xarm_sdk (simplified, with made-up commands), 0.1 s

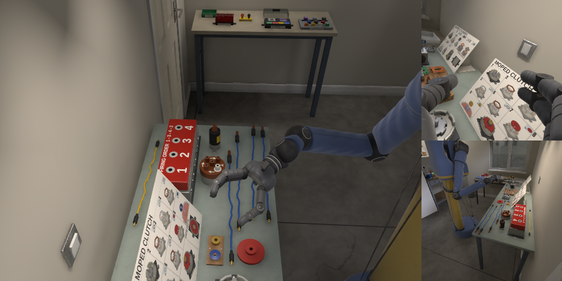R 528 -632 339, 96 -21 -18, -16 -95 26, 98, tips 0 -66 177, 15 55 178, -15 55 178. Base. Camera 1104 -270 1193, -60 -44 -66, -59 81 -1
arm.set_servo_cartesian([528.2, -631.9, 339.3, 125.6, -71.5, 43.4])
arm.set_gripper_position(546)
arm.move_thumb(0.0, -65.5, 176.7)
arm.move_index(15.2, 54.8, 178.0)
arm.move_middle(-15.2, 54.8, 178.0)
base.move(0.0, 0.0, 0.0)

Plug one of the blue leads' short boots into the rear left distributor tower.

arm.set_servo_cartesian([520.4, -678.7, 322.6, 138.7, -67.8, 14.0])
arm.set_gripper_position(444)
arm.move_thumb(0.0, -56.5, 176.7)
arm.move_index(15.2, 42.8, 172.5)
arm.move_middle(-15.2, 42.8, 172.5)
base.move(0.0, 0.1, 0.0)
